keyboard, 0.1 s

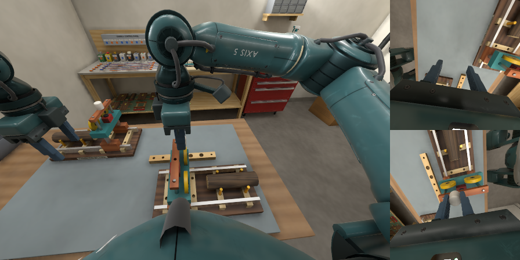R -34 238 222, 0 100 0, 8 0 -100, 24. L -352 271 232, 0 100 0, -9 0 100, 58. Base. Camera 512, 0 67 74, 100 0 0

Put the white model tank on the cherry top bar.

R> a4 f4 s6 x9
